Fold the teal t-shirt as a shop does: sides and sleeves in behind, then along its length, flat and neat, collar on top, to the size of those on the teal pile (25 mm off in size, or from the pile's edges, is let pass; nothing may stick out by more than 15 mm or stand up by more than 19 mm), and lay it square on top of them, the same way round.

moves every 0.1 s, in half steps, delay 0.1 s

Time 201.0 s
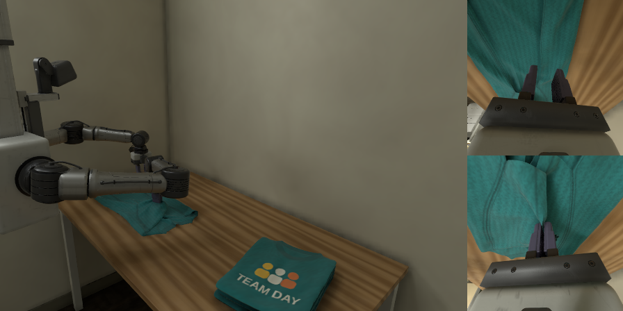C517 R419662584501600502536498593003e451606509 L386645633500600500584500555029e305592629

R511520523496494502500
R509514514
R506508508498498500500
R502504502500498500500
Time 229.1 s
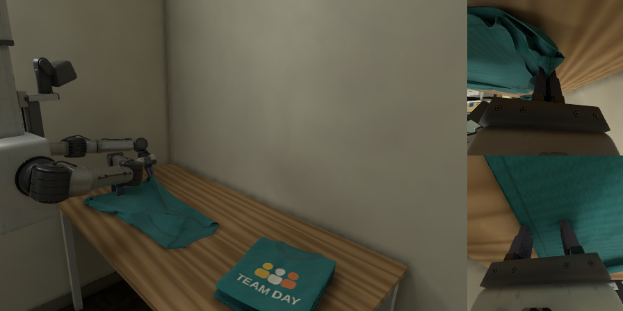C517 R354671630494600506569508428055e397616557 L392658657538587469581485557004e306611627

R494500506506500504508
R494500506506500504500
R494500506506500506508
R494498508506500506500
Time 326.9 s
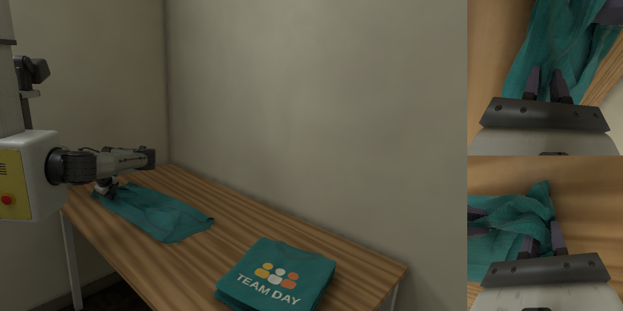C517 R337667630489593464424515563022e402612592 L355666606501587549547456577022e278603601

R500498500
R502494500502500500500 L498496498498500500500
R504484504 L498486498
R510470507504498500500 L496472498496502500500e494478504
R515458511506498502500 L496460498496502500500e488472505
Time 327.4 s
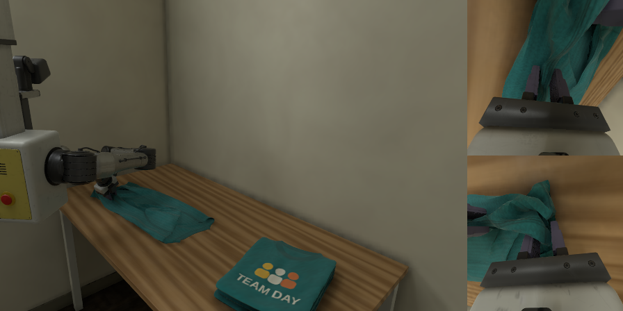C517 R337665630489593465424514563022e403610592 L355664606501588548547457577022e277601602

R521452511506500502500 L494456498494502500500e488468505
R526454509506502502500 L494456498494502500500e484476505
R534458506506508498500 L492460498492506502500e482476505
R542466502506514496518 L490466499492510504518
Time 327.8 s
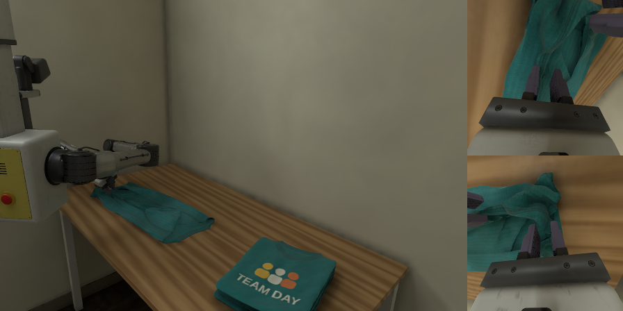C517 R343654632487595471425510565022e409604591 L353654605503590543549461578022e274596603

R550474499506520496500 L488476503494512504500
R554478495506524496500 L488480503494514506500
R559484491506524494500 L488484505494516506500
R559486491506524494500 L486484505492516506500
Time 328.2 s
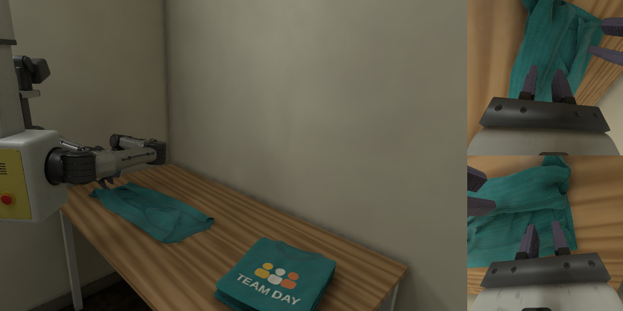C517 R353649632486596476435509575035e420602586 L351650606503592539557466575037e270592604

R558486493508524494500e552482469 L486486505492514506500
R558484493508524494500e550482467 L486486505494514506500
R560484493506526494500e548482466 L486486505494516506500
R561486491506526496500 L486484505492516506500
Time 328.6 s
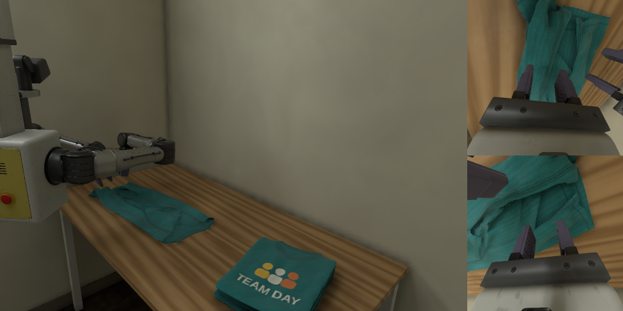C517 R365646630487598485450507586040e431598578 L348647607504594534566472570040e266590604

R559486491506524494500 L486486505492514506500
R558482493506524494500 L486482505494514504500
R558486493506524494500 L486486505494516504500
R558486493506524494500 L486486505494516506500
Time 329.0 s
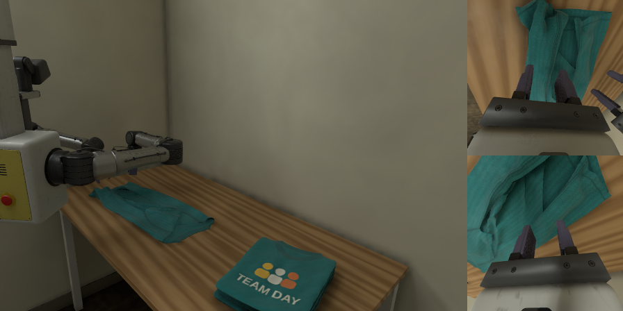C517 R380643628489599493469504595040e439596571 L345643608504596528576479562040e262588604

R555486491506522494500 L488486505494514506500
R550488493506520496500 L490488505494512506500
R536492496504516498500 L492492504494508504500
R522494497502510498500 L494494502498506502500
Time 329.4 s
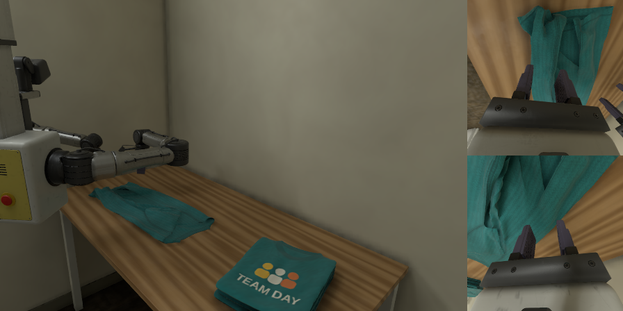C517 R390640627491600498483500599040e445595564 L342641609503597523582485556040e260587604

R510496499
hold
hold
hold
B500500498
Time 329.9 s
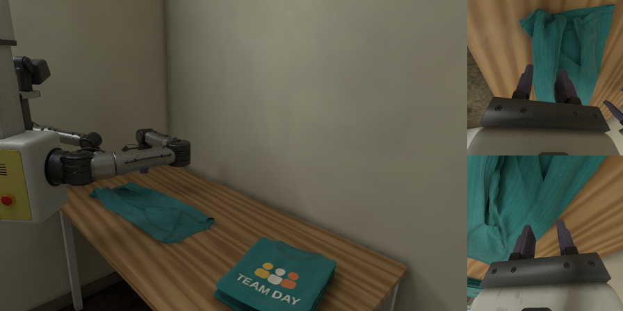C517 R391640626491600499485500599040e446595563 L342640609503597523582485554040e260586604

B500500492
B500500482
R502500500 B500500472
L502500500 B500500463
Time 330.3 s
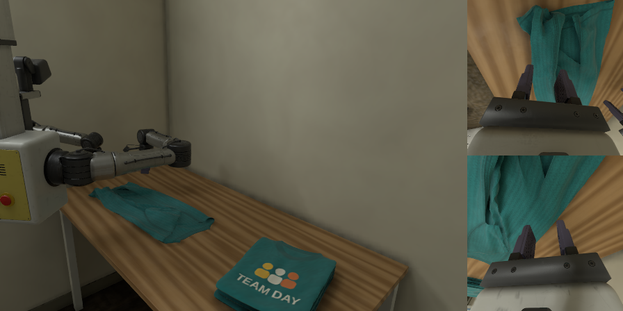C517 R395640624491600499488500599040e449595557 L346640608503597523584485552040e265587607

B500500454
B500500446
B500500439
B500500432
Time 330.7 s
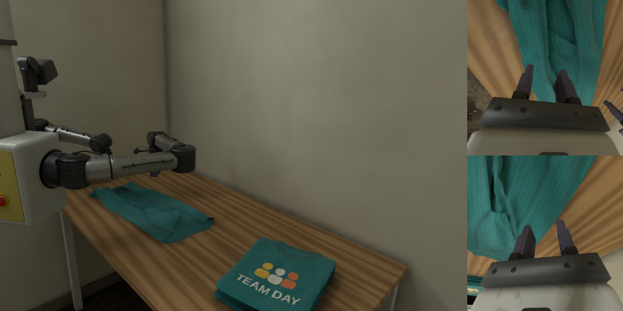C517 R412640611491600500502500600040e456595536 L361640603507597522591485539040e282587613

B500500427
B500500423
B500500419
B500500417
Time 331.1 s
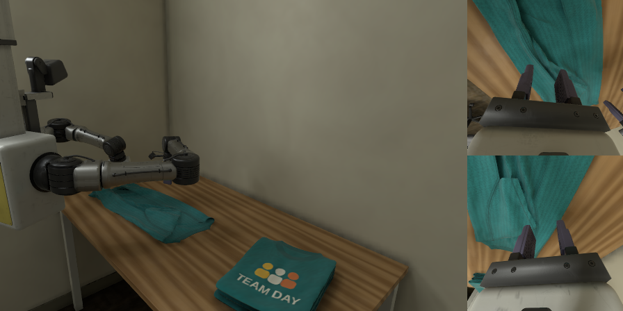C517 R434640587491600502524500597040e461595503 L382640590511597520597485519040e308587617

B500500416
B500500416
B500500417
B500500420
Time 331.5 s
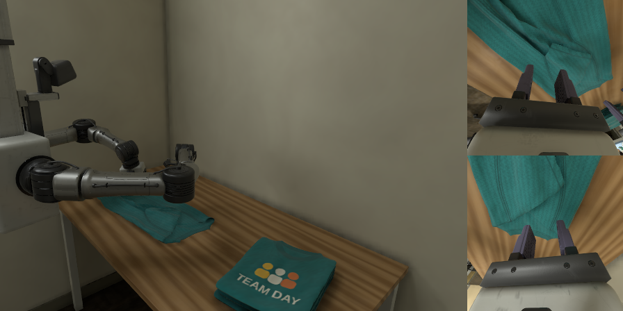C517 R453640555492600504547500588040e458595466 L403640570516597517599485494040e338586615

B500500424
B500500428
B500500434
B500500441
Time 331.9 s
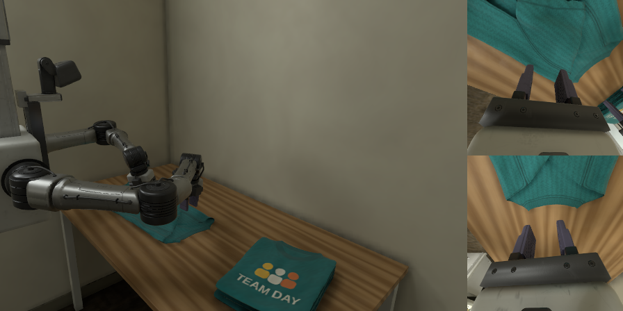C517 R462640522493600506565500576040e448595436 L417640549519597513595485473040e362586607

B500500448
B500500456
B500500465
B500500475
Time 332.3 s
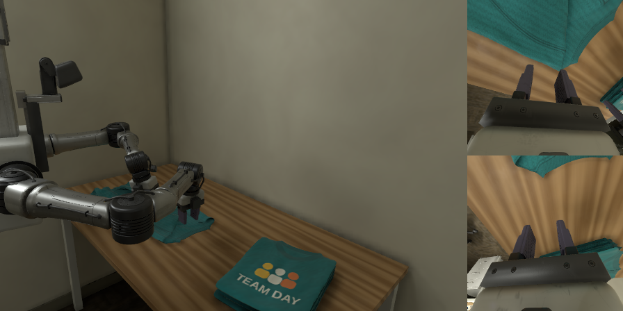C517 R464640501494600507576500566040e438595419 L423640533521597510590485459040e376586599

B500500484
B501500493
B509503498
B523507500
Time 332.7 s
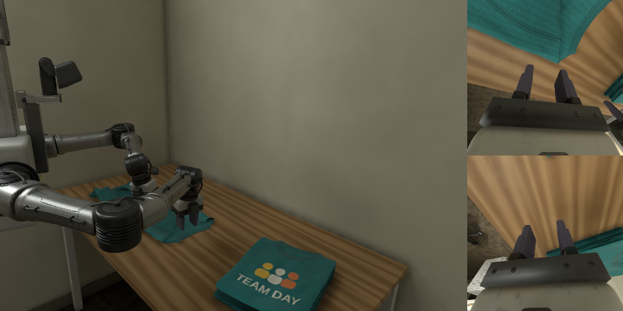C517 R464640495494600507578500562040e437595416 L424640529521597509588485456040e380586598

B538511500
L512496509500500500500 B548515500
B551516500
B547514500
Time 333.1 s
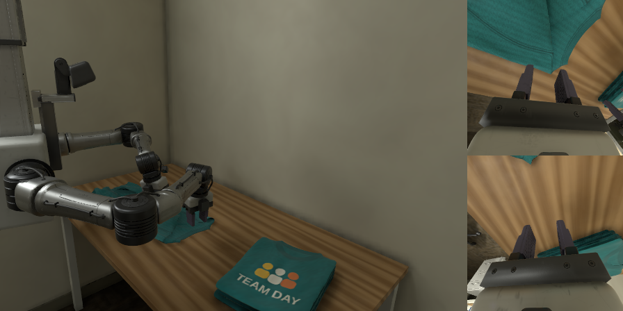C517 R478640509495600507578500562040e450595429 L439640543521597509588485456040e393587612

B537511500
L494502494 B522507500
hold
hold
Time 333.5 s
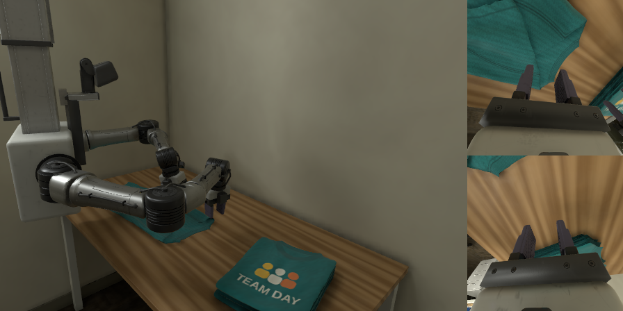C517 R487640517495600507578500562040e459595438 L448640552521597509588485456040e402587620

hold
hold
hold
hold
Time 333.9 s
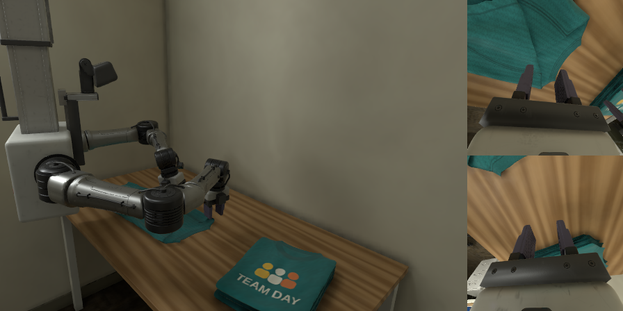C517 R486640516494600507578500562040e458595437 L446640550521597509588485456040e401587619

hold
hold
hold
hold
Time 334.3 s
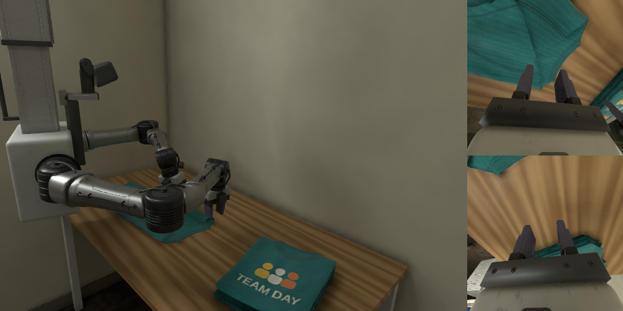C517 R486640516494600507578500562040e458595437 L446640550521597509588485456040e401587619

R498500500500502500526 L504500502500500500526
R492502496500506500500 L506500504
R486502491500510500500 L510502509500502502500
R483502489498514502500 L515504515500504504500
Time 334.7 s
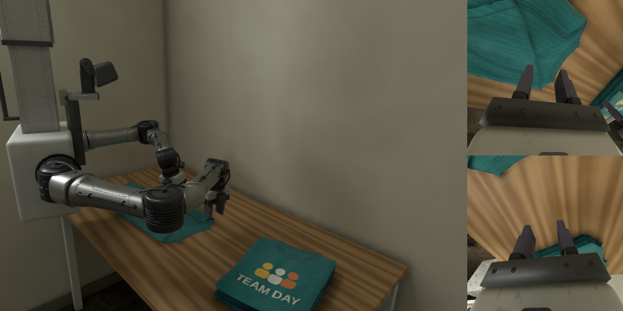C517 R484640515495600507581500559044e458595436 L448640551521597509588485455044e401587620

R477504487498520502500 L523504519500506504500
R471506484498526502500 L529504524500506504500
R463508482498530502500 L535508524500508506500
R459510482498534502500 L537510526500508508500
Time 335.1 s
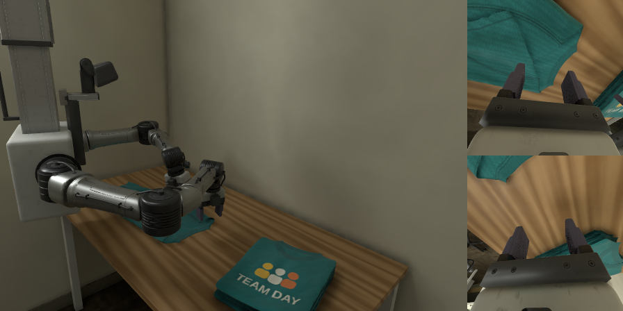C517 R479641513495600506588502547066e456595431 L452641555518598508587488452066e401588620

R457510484498538502500 L539510524500508508500
R457512486498538502500 L539510522500508506500
R458514490498538504500 L535514518500508506500
R458516492498538504500 L533516518500508506500
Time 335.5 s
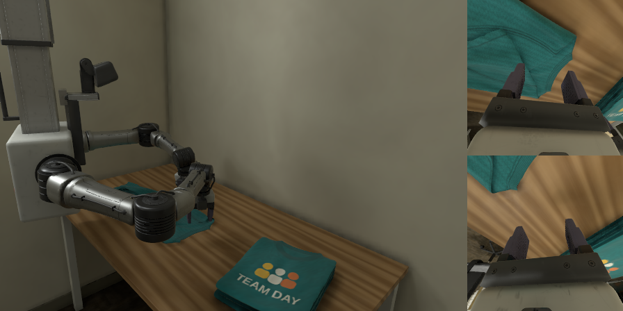C517 R470643509495600506598503521066e453597427 L461643560513599506584492447066e402591618

R460516496498538502500 L533516514500508506500
R460516500498536502500e496498492 L534516510500510506500
R460518502498536504500 L532518506500510508500
R462518504498538504500 L530518504502508508500
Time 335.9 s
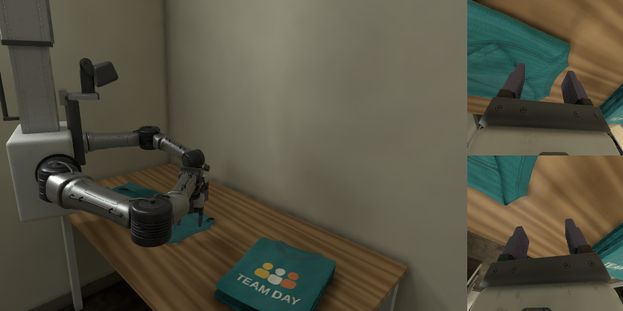C517 R462647509495600506600505494066e453597425 L468647563508600505581497441066e404594614

R462520508498538502500 L528520499502508506500
R461522512498538502500 L526520497500508506500
R463524516498538502500 L524524495500508506500
R465524518498538504500 L524524491500508506500
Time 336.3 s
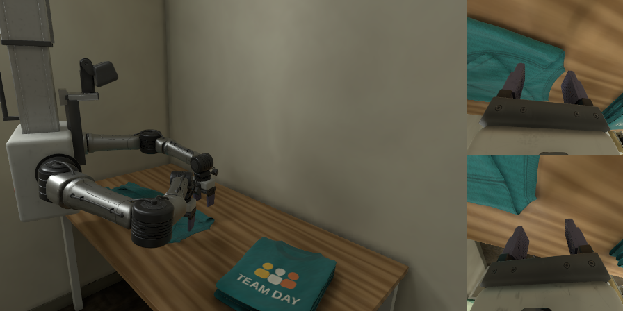C517 R454651511495600506594506466066e454600427 L473651563503600505577501437066e407597607

R465526520498538504500 L525524489500508506500
R465526522498536502500 L521524485500508506500
R469524522498532502500 L517524485500508506500
R475520523498528502500 L515522485500508506500
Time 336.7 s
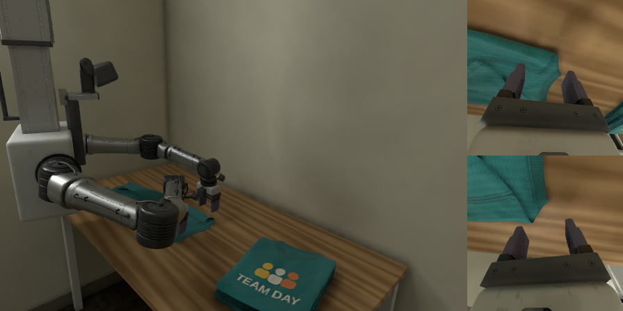C517 R446657516495600505580507440066e456604432 L479657560498600505573505431066e409601597

R481516519500524502500 L513518487500506504500
R485514515500518500500 L509514488500504502500
R490510509500512500500 L504508494
R492506508500506502500 L502506496500502502500
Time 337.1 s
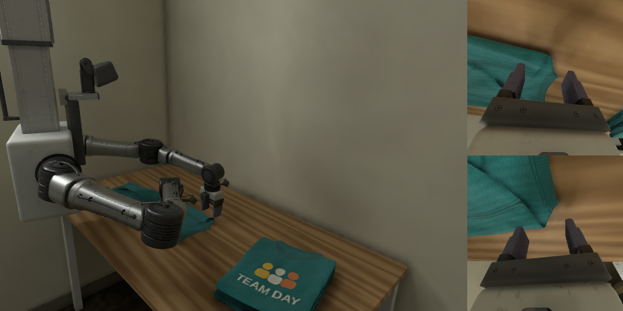C517 R442660519495600505571507430066e457606436 L480660557495600505570507429066e410603591

hold
L502500498500500500500
hold
L500500500
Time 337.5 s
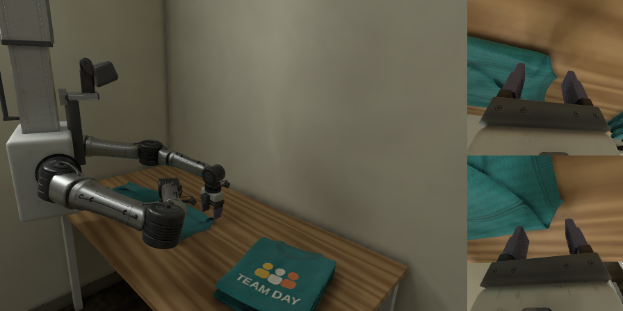C517 R442661520495600505570507429066e457607437 L481661557495600505570507429066e410603590

R500502500
R500504500 L500504500
R500508498 L500508500
R500514500 L500514500
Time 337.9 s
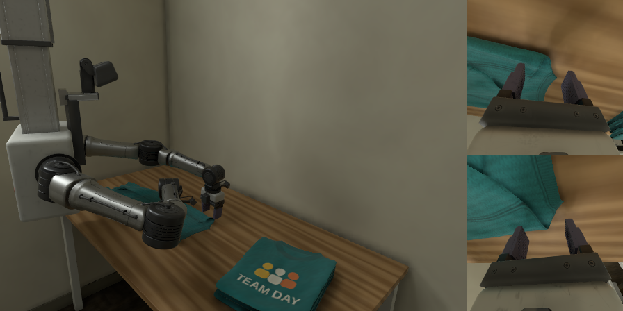C517 R442661519495600505570508429066e457607437 L481661557495600505570507429066e410604590

R500520500e500504502 L502520500
R500524500e500506504 L502524498
R502524500e500506502 L502524498
R502524498 L500524498
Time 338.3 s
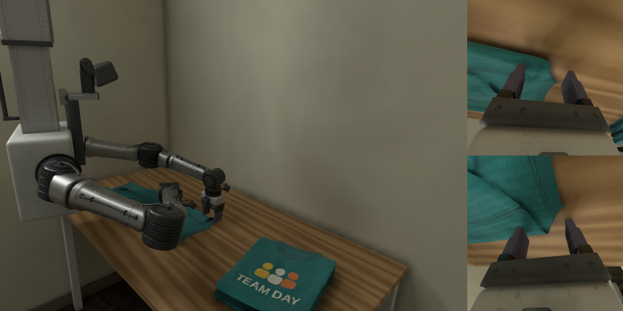C517 R442666519495600505570507429066e457608437 L481666557495600505570507429066e410607588

R500524500 L500524500
R500524500 L502524500
R500522500 L502522500
R500516498 L500518498
